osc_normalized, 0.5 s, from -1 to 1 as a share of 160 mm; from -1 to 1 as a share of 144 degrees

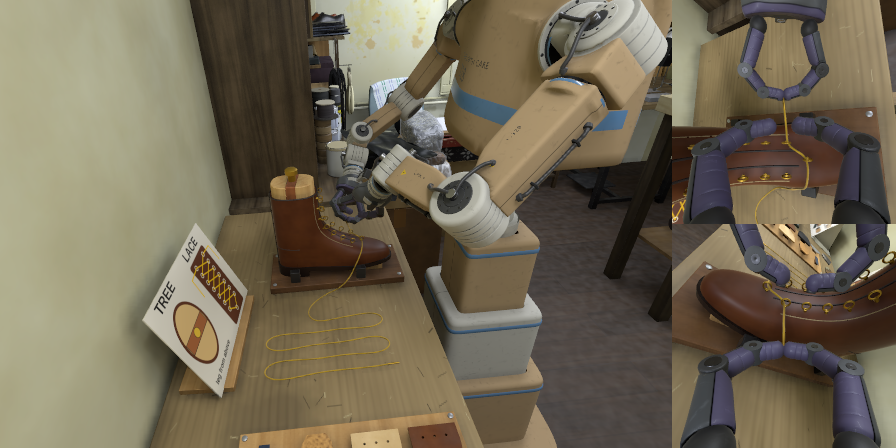R 375 -80 103, 23 86 -45, 83 7 55, 0, tips 0 -8 130, 0 7 131. L 356 -48 142, 34 -57 -75, -92 -3 -39, 14, tips 0 16 130, 0 -15 130. Base. Camera 447 828 642, -4 -86 -51, -100 8 -5

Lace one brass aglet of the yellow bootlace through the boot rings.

[-0.073, -0.309, 0.287, -0.157, -0.128, -0.040, 1.00, 0.000, 0.000, 0.000, 0.000, 0.000, 0.000, -0.006, -0.396, 0.130, -0.178, -0.011, -0.053, 0.77, 0.000, 0.000, 0.000, 0.000, 0.000, 0.000, 0.000, 0.000, 0.000]
